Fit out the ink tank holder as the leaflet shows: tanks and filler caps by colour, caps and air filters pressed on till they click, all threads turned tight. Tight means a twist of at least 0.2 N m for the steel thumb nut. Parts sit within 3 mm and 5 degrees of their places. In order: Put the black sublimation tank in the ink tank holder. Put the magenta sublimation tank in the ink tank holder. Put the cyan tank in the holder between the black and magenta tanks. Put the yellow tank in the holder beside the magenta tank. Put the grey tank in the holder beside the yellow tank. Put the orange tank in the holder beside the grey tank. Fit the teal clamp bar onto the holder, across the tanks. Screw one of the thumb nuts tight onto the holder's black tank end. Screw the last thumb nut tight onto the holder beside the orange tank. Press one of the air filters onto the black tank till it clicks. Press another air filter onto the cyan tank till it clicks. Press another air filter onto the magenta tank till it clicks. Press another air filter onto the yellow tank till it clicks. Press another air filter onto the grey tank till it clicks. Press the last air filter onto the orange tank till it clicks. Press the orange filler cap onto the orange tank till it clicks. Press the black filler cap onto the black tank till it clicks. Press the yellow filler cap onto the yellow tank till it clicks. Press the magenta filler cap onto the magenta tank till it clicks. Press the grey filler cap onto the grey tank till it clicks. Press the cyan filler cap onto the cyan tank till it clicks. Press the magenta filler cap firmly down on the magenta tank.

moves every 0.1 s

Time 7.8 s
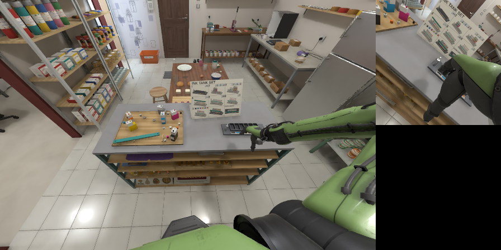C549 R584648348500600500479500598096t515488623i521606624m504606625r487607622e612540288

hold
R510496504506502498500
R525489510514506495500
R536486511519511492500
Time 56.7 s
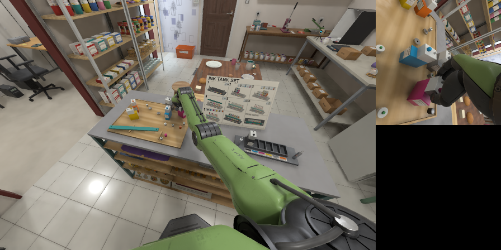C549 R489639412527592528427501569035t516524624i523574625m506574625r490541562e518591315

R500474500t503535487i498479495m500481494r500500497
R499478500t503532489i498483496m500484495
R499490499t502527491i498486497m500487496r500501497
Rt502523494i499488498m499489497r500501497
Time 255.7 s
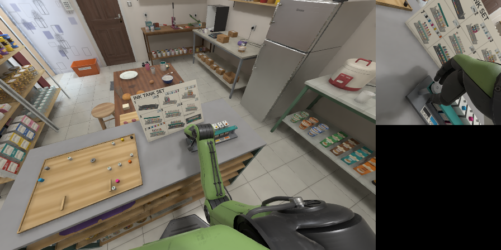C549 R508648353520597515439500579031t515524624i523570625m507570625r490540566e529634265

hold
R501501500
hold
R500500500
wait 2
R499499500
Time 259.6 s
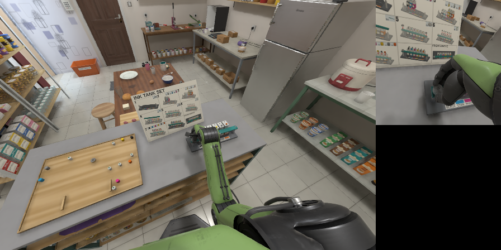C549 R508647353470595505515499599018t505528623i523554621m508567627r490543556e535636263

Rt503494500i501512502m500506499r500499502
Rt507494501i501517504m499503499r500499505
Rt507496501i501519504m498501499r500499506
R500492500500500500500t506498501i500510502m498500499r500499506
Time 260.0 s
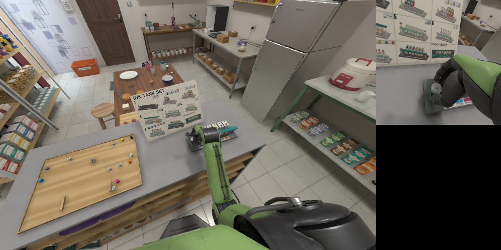C549 R509648353470595504515500599034t512523624i524573625m507571626r490541561e535636262

R496475498501499501500i500501501r500499505
R495465504502498500500t502496501i500501500m500504500r500499504
R497464517503496497500m500504500
R498467526503495495500
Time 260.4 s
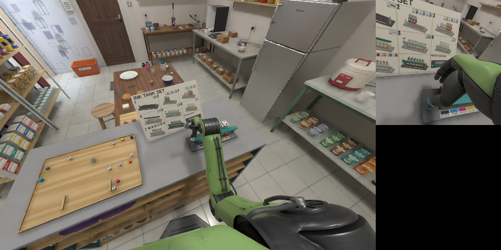C549 R507634358472596507511496599041t515519625i524575625m507575625r490540566e533633270

R498471528503496496500
R498479521503497497500
R499489509
hold
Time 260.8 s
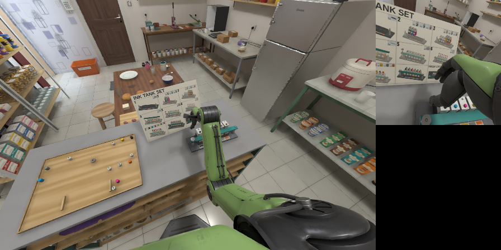C549 R507627364475596508507493600041t515519625i524575625m506575625r490540566e532629280

hold
hold
B500500502
R500500500 B500500509
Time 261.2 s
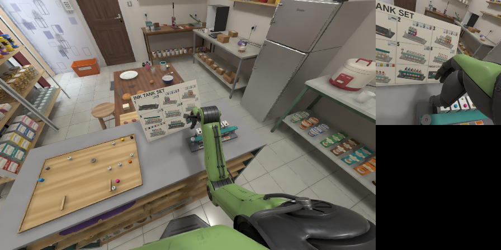C549 R507627364475596509507493599041t515519625i524575625m506575625r490540566e532629280

B500500520
B500500531
B500500541
R498500500 B500500550
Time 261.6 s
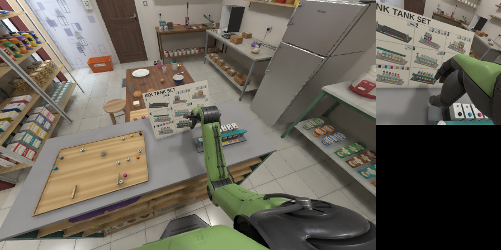C549 R507627364475596509507493599041t515519625i524575625m506575625r490540566e533629280

B500500559
R499500500 B500500566
B500500572
B500500577
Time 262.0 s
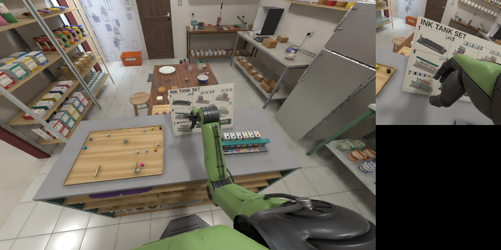C549 R507627364475596509507493599041t515519625i524575625m506575625r490540566e533629279

R499500500 B500500580
B500500581
B500500582
R500500500500500500500 B500500582
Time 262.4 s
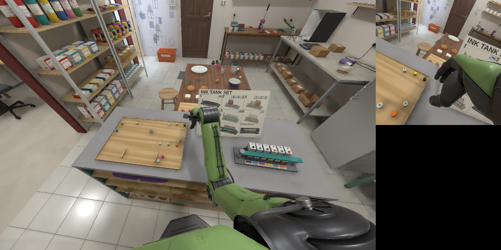C549 R507627364475596509507493600041t515519625i524575625m506575625r490540566e534629279

B500500580
B500500575
B500500569
B500500563
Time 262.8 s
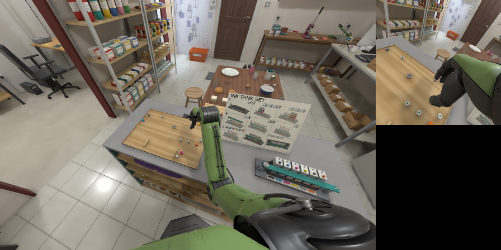C549 R507627364475596508507493600041t515519625i524575625m506575625r490540566e533629280

B500500556
B500500547
B500500538
B500500527
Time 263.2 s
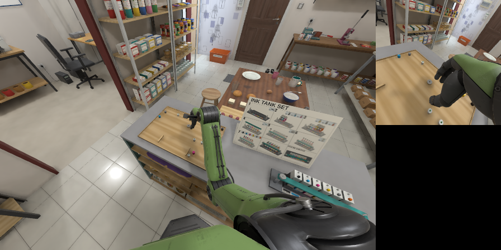C549 R507627364475596509507493600041t515519625i524575625m506575625r490540566e532629280

R501499499 B500500517
R502500499
R501500500
hold
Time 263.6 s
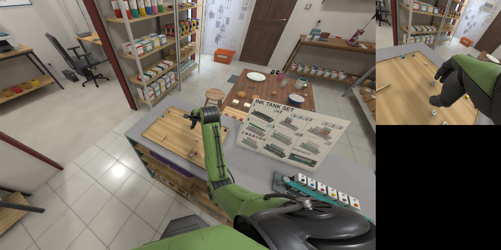C549 R507627364475596509507493599041t515519625i524575625m506575625r490540566e532629280

R500500500500500500500
R500500500
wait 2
R500501502
R500509513499498497500
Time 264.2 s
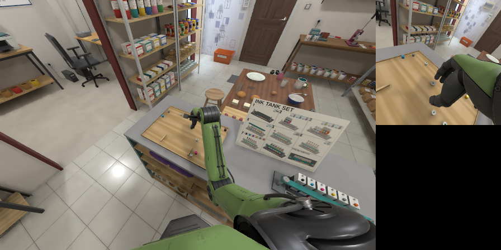C549 R507627365475597509507493599041t515519625i524575625m506575625r490540566e532629281

R501518526498496494500
R501525537498493491500
R501530542498492490500
R502532542499491490500
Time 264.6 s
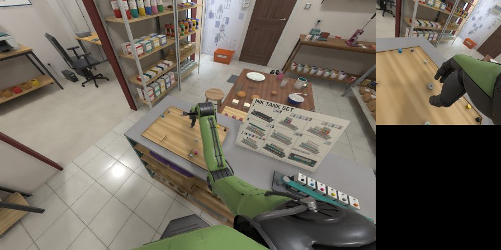C549 R508637378486599503498496600041t515519625i524575625m506575625r490540566e532624289

R503532541499491490500
R503531535499491491500
R502530528499492493500
R499530516500495496500
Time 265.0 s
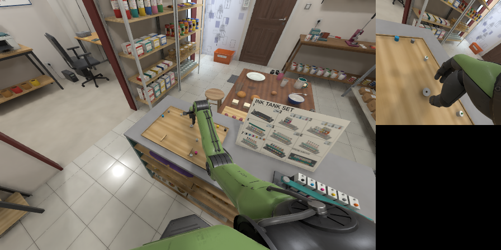C549 R509651393499600500485500599041t515519625i524575625m506575625r490540566e531616299

R497527505501497498500
R497517499
hold
R500500499500500500500
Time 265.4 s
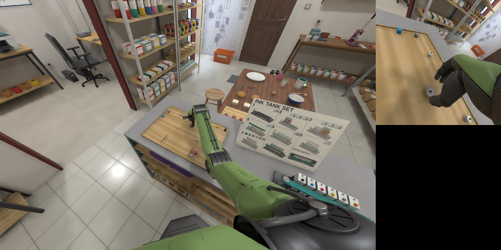C549 R508658394500600500482500598041t515519625i524575625m506575625r490540566e531615300

hold
R500500500
R500501500t500502500i499497500m500497500
R499508500t500506499i499498500
R498516500t500505500i500497500m500497500
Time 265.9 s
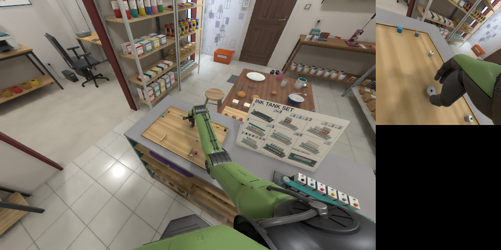C549 R508659394500600500482500598037t515521624i523573625m506573625r490540566e531616299

R498519499t500511500i500490500m500490500
R499516500t500510500i500489500m500488500
R500510500t500504500i500494500m500495500
Rt501506498i500498499m500498498r500500499
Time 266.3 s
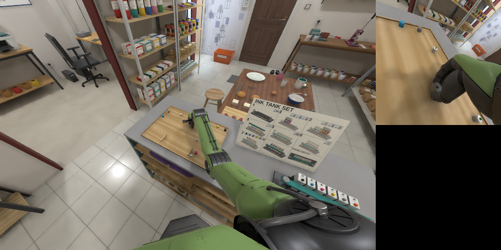C549 R508666394500600500482500598021t515529625i524564626m506564626r490540566e530616299

R500501499500500500500t501513496i499496498m500496497r500500497
R500501500t502517495i499493498m499493497
Rr500500497
Rr500500497
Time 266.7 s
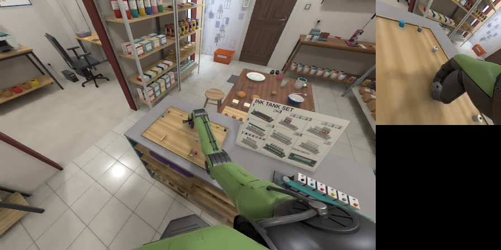C549 R508666394500600500482500598018t515531624i524564625m506564625r490540562e530616299

Ri499493498m500493498
R500498500r500500497
R500486500
R500475500i499492498r500501497
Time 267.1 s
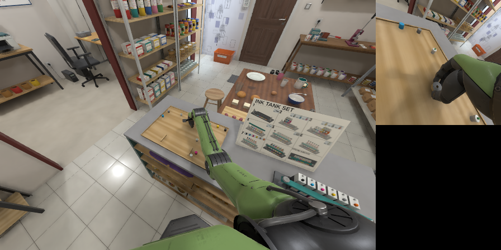C549 R508662394500600500482500598018t515531624i524564625m506564625r490540559e530616299

R500479500
R500491500
Rt501515495r500501498
hold
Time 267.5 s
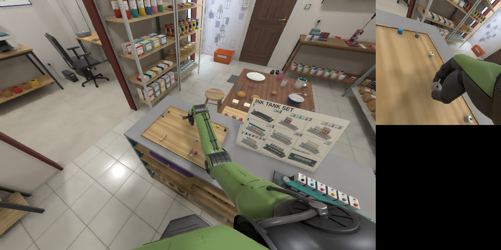C549 R508658394500600500482500598018t515531624i524564625m506564625r490542557e530616299

hold
hold
R508484496499503500500
R517468493497507501500
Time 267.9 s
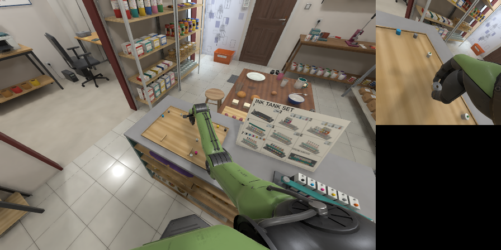C549 R510654393500600499485501599018t515531624i524564625m506564625r490542556e531616299

R524459489496509500500
R527458484496509500500
R528459481497508499500
R527461480498508498500
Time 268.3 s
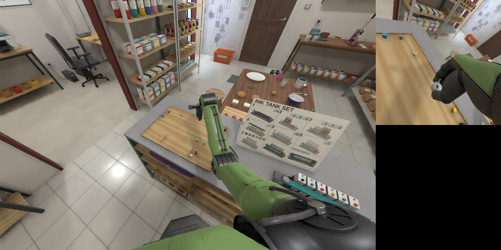C549 R521637386500600495497505600018t515531624i524564625m506564625r490542556e537617299

R524466482499507498500
R519473485499505498500
R511485491499503499500
R504495497
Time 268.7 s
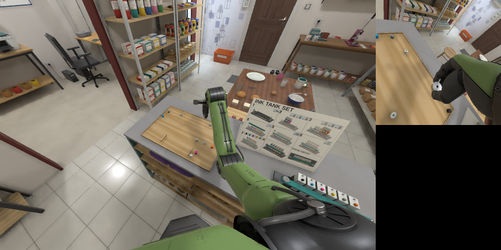C549 R527628381501600495504505600018t515531624i524564625m506564625r490542556e541617299

hold
hold
B500500498
B500500492
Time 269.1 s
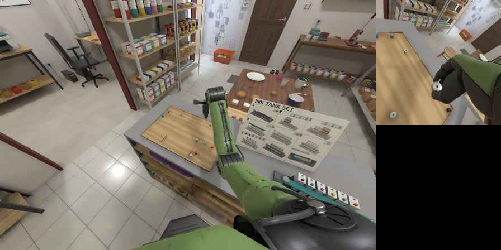C549 R528628381501600494504506600018t515531624i524564625m506564625r490542556e542617299

B500500483
B500500473
R501499499 B500500464
B500500455
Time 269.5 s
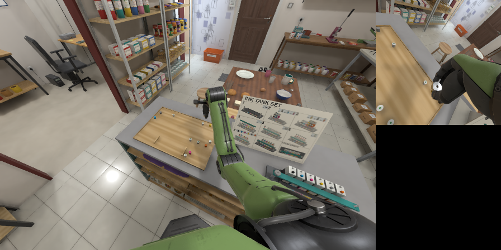C549 R528628381501600494504506600018t515531624i524564625m506564625r490542556e541617300

R501500499 B500500447
B500500440
B500500434
R501499500 B500500429
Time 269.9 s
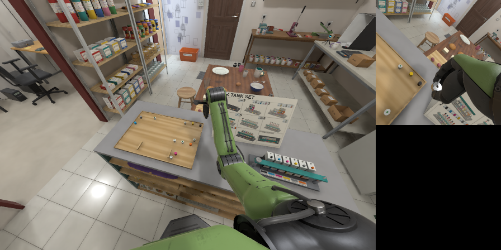C549 R528628381501600494504506600018t515531624i524564625m506564625r490542556e540617300

B500500424
B500500420
R500500499500500500500 B500500418
B500500417
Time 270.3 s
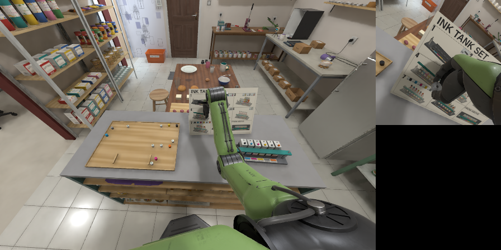C549 R528628381501600494504506600018t515531624i524564625m506564625r490542556e539617300

Ri498491497r500501500 B500500416
B500500415
B500500417
B500500420
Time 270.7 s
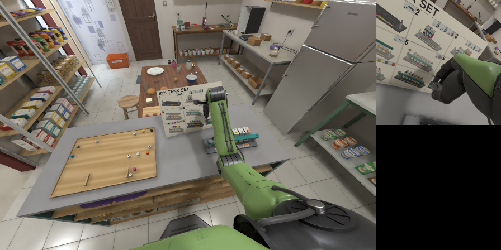C549 R528628381501600494504506600018t515531624i523564625m506564625r490543556e539617300

B500500423
B500500428
B500500435
B500500441
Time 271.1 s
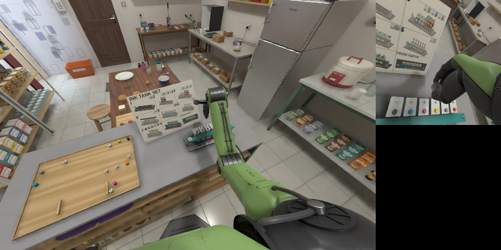C549 R528628381501600494504506600018t515531624i523564625m506564625r490543556e540617300

B500500448
B500500455
R499499500 B500500463
B500500472
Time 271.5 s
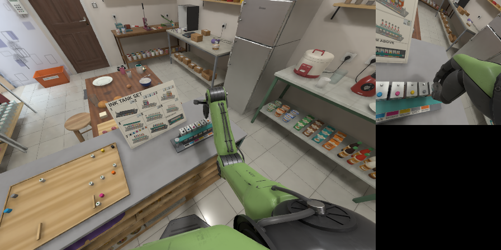C549 R528628381501600494504506600018t515531624i523564625m506564625r490543556e541617300

R499500501 B500500482
B500500491
R499500500
hold
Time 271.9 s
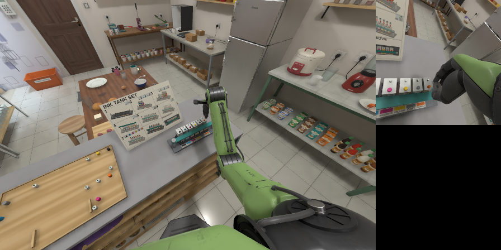C549 R528628381501600494504506600018t515531624i523564625m506564625r490543556e542617299

hold
hold
R513502507502504500500
R527504514505509499500
R535510518506511500500t500514496
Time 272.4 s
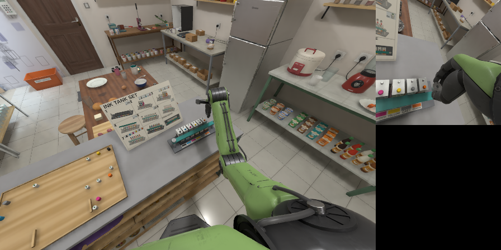C549 R533628384501600497510503599018t515531624i523564625m506564625r490543556e546616299

R534516517506511501500
R523523510504508501500
R510525503
R502517500501501500500
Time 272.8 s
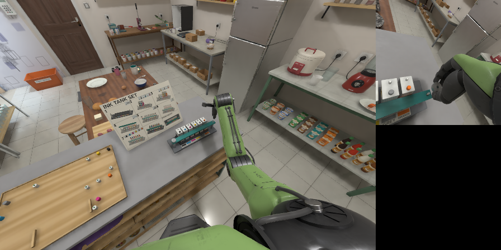C549 R542637388500600502521498598018t514531624i523564625m506564625r490543556e551618297

hold
R501500499
hold
R500501499t502515495
